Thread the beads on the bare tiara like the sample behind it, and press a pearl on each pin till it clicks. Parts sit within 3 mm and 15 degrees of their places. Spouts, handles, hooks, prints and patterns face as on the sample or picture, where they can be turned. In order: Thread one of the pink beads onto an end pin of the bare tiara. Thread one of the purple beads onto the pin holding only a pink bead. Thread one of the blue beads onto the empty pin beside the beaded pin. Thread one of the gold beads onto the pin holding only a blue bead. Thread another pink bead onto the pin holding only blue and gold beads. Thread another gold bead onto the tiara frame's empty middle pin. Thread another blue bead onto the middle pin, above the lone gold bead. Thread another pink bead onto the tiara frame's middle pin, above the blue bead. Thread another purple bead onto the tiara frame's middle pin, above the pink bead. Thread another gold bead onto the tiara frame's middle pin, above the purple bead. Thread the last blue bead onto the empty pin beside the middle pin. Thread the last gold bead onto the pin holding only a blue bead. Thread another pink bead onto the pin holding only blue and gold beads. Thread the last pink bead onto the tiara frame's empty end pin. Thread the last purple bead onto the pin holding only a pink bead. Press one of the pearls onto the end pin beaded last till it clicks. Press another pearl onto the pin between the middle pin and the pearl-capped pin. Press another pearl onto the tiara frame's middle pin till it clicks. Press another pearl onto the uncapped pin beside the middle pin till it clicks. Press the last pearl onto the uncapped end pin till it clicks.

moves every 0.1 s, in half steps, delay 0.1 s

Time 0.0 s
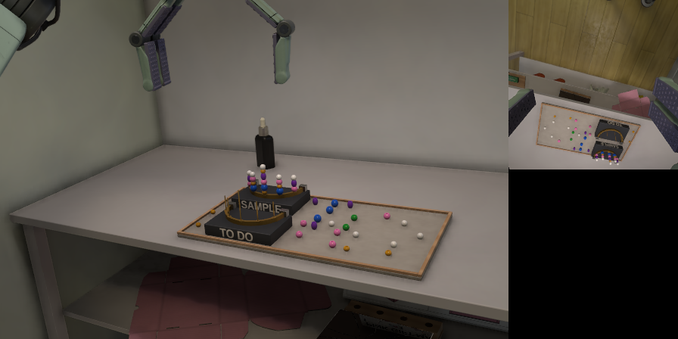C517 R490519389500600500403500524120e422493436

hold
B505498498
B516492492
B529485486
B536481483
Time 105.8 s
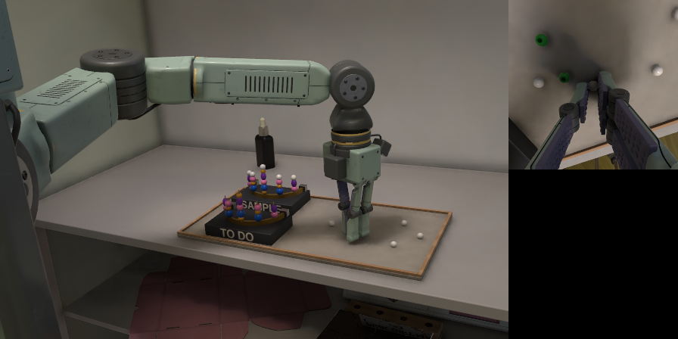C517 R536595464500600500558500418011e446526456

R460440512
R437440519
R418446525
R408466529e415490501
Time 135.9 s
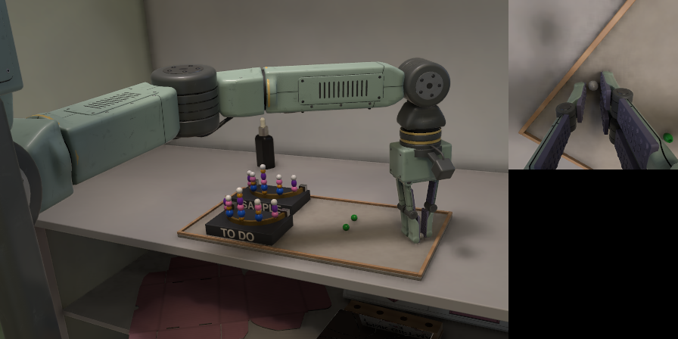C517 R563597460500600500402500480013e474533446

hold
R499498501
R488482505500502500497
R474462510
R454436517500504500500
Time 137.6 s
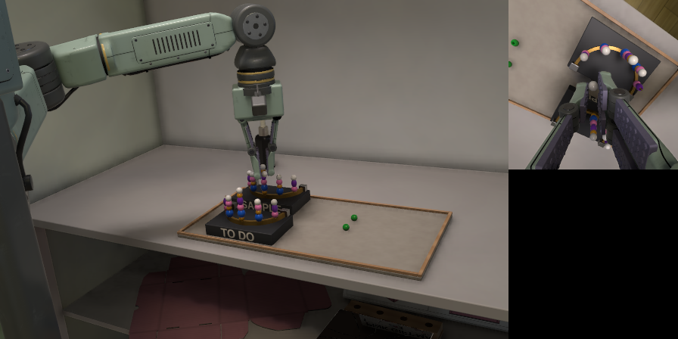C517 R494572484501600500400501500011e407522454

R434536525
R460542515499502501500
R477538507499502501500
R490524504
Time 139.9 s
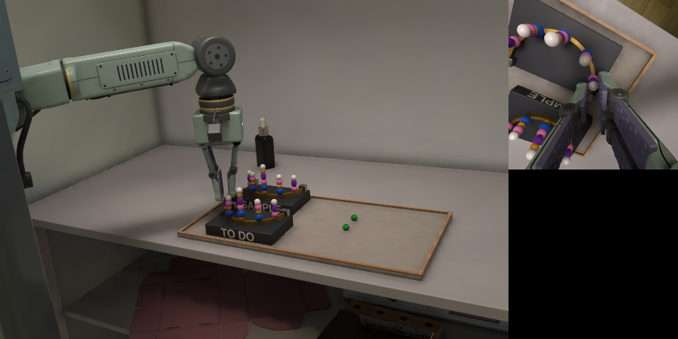C517 R481583489500600500400500504010e399528452

R500498500
hold
hold
R500500500
R500502500500500500510
R500502500500500500506
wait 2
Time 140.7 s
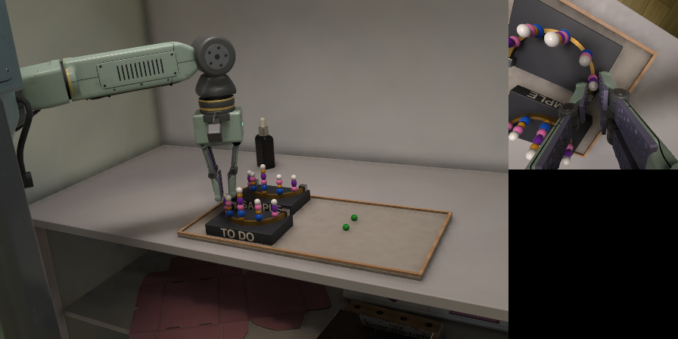C517 R481584489500600500400500504017e399528452

R500498500
R500488500
R500472500500500500524
R500452500
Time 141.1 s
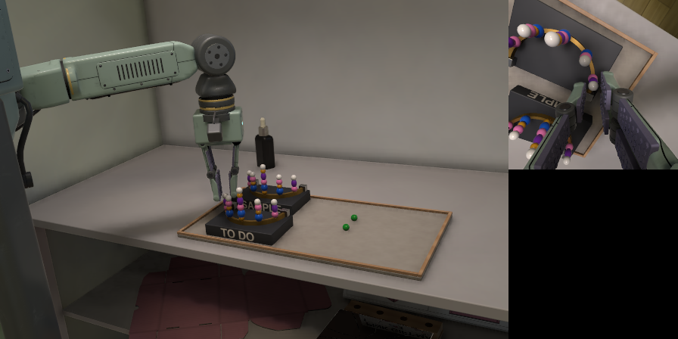C517 R481583489500600500400500504017e399527452

R500436500
R500428500
R500430500
R500444500
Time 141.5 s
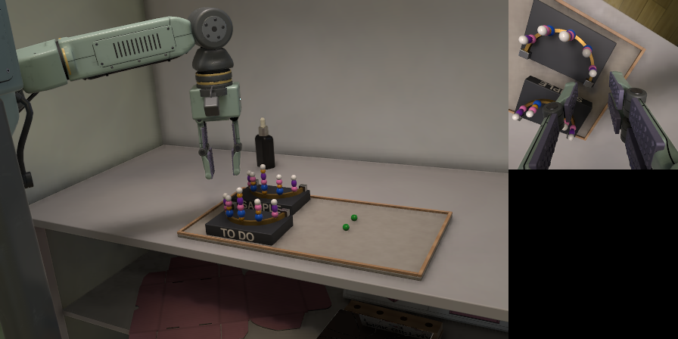C517 R481570489500600500400500504040e400521452

R500464500
R500482500
hold
hold
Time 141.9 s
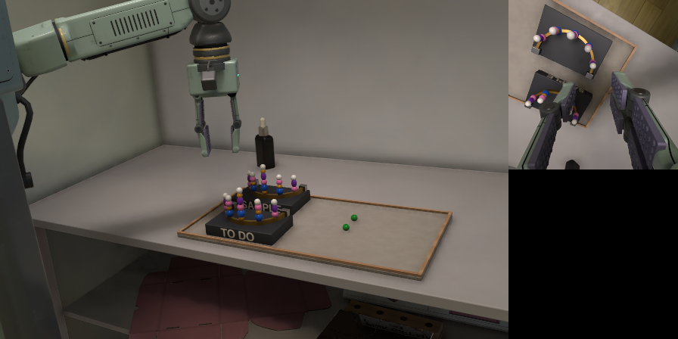C517 R481561489500600500400500504041e401517451

hold
hold
hold
hold
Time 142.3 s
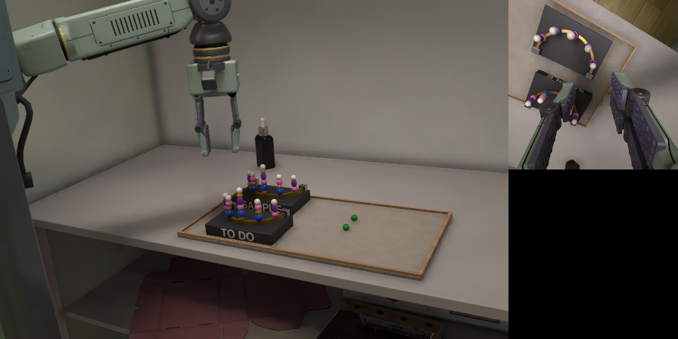C517 R481561489500600500400500504041e401517451

hold
hold
hold
hold
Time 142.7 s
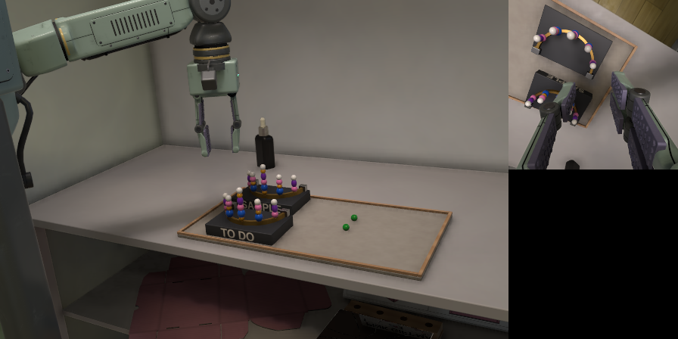C517 R481561489500600500400500504041e401517451

done
